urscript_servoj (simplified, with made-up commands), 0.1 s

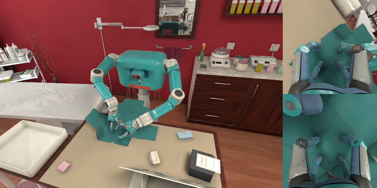R joints 91 18 -93 57 -80 73 -38, 542 -39 23, 0 0 -100, 6 -100 1, 66, tips 0 -40 123, 42 0 123, 0 40 123, -41 0 123. L joints 65 31 -55 59 -70 48 -60, 627 48 69, 23 -79 -57, 9 -57 82, 64, tips 0 39 123, 40 0 123, 0 -38 123, -40 0 123. Torso joints 397. Base. Camera 1202 424 817, -78 -29 -56, -32 94 -4
right: servoj([1.5896, 0.3084, -1.6168, 0.9924, -1.3989, 1.2735, -0.6659])
right: rq_move(121)
right: set_thumb([0.000, -0.040, 0.123])
right: set_index([0.042, 0.000, 0.123])
right: set_middle([0.000, 0.040, 0.123])
right: set_ring([-0.041, 0.000, 0.123])
left: servoj([1.1327, 0.5365, -0.9600, 1.0237, -1.2262, 0.8409, -1.0514])
left: rq_move(126)
left: set_thumb([0.000, 0.039, 0.123])
left: set_index([0.040, 0.000, 0.123])
left: set_middle([0.000, -0.038, 0.123])
left: set_ring([-0.040, 0.000, 0.123])
set_torso([0.397])
set_base([0.000, 0.000, 0.0000])

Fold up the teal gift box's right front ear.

right: servoj([1.5762, 0.2968, -1.6188, 0.9704, -1.3931, 1.2767, -0.6824])
right: rq_move(122)
right: set_index([0.045, 0.000, 0.124])
right: set_middle([0.000, 0.039, 0.123])
right: set_ring([-0.043, 0.000, 0.124])
left: servoj([1.1300, 0.5146, -0.9639, 0.9933, -1.2286, 0.8372, -1.0676])
left: rq_move(125)
left: set_thumb([0.000, 0.040, 0.123])
set_base([0.000, 0.000, 0.0002])
